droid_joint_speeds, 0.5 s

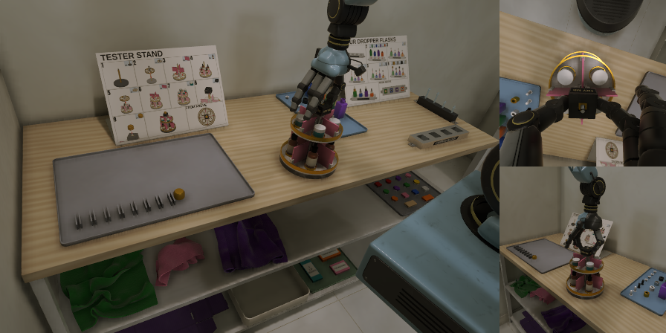R joints 19 31 -1 110 2 40 -114, 643 -205 226, 0 2 -100, -4 100 2, 41, tips 0 -34 175, 30 100 175, 0 31 177, -30 94 176. Torso joints 583. Camera 40 601 684, 60 -53 -60, -60 -79 10

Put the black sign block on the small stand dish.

[0.00, 0.00, 0.00, 0.00, 0.00, 0.00, 0.00, 0.65, 0.000, -0.051, 0.012, 0.000, 0.011, -0.006, 0.000, 0.073, 0.021, 0.000, 0.012, -0.004, 0.000]
